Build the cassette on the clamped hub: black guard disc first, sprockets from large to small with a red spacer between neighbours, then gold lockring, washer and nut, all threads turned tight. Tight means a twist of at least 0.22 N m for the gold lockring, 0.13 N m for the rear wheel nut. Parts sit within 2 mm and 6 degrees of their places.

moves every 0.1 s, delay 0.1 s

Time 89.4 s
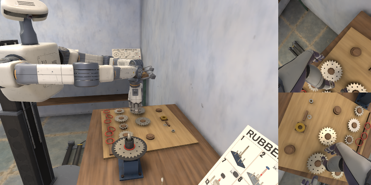C522 R499609482506574567498568426031t523557617i521602626m504603625r488604621l472602603e448542404 L500610503501574432498432426080t518491626i521397625m504396625r488396622l472398603e437562573

Lt504465492
Lt504470491
hold
hold
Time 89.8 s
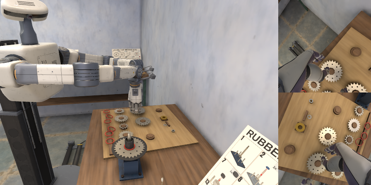C522 R499609482506574567498568426031t523557617i521602626m504603625r488604621l472602603e448542404 L500610503501574432498432426038t523450619i521397625m504396625r488396622l472398603e437562573

hold
R501506507 L500505493
R501512514 L499510488
R500516513e499520512 L499514489
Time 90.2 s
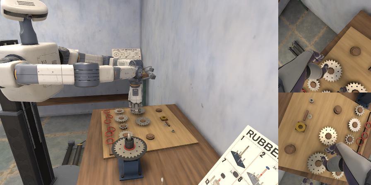C522 R499610484506574568498568426031t523557617i521602626m504603625r488604621l472602603e448543405 L500611502501574432498432426032t524443617i521397625m504396625r488396622l472398603e437562572

R500515506e499523505 L500514495
R500511501e499519501 L500511498
R500507501e499513502 L500507498
R500503505500500500500e499509506 L500503495
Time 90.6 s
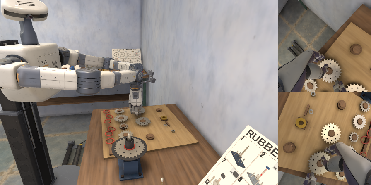C522 R500615486506574567498568426031t523557617i521602626m504603625r488604621l472602603e448550408 L500616499501574432498432426032t524443617i521397625m504396625r488396622l472398603e438565570

R500502509e499507510 L500501492
R500500509e499506509 L500500492
R500500507e499507507 L500499493
R499500505m500497501 L500499495m500503501
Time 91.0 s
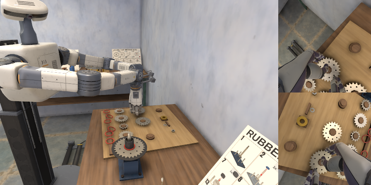C522 R500616489506574567498567426032t523557617i521602626m504606624r488604621l472602603e447553411 L500616497501574433498433426033t524443617i521396625m504394625r488396622l472398603e439565569

R500499504 L500498496
R500496503m500497501 L500496497m500505501
R500492503 L500492497m500506501
R500486502 L500486498m500503501
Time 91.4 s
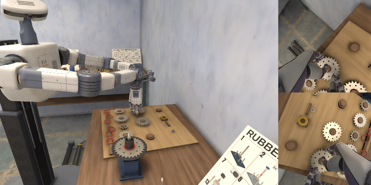C522 R500615489506574567498567426033t523557617i521602626m504607624r488604621l472602603e447554412 L499615497501574433498433426033t524443617i521396625m504393625r488396622l472398603e440564568

R500479502 L500479498
R499472501 L500472499
R499470501 L500469499
R500478501 L500478499499500500500
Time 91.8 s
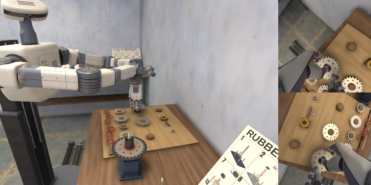C522 R500606490506574567498567426033t523557617i521602626m504608624r488604621l472602603e448550411 L500606497501574433498433426034t524443617i521397625m504392625r488396622l472398603e440562569

R500490501
hold
hold
hold
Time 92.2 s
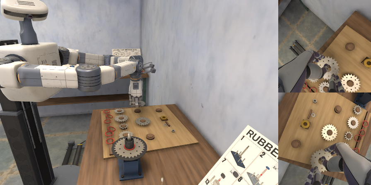C522 R500602490506574567498567426033t523557617i521602626m504608624r488604621l472602603e448548411 L500602497501574433498433426034t524443617i521397625m504392625r488396622l472398603e441560569

hold
R500489501 L499489498e501493501
R500478499501499500500 L500477496e503488500
R500468490e501482487 L500468488500499499500
R499467479e501481477 L499467476500499500500e507492492
